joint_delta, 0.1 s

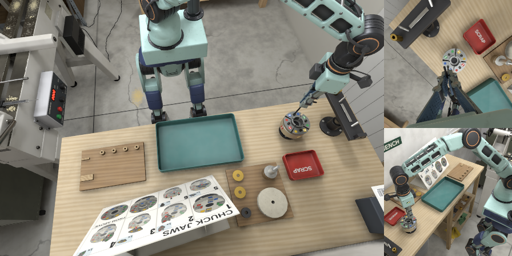R joints -32 45 28 73 -22 68 -3, 426 447 178, 0 -1 -100, 91 -42 1, 4. Torso joints 413. Base. Camera 740 9 809, -41 5 -91, 16 99 -2

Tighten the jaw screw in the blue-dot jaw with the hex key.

R531509555506457505251496 B500500500
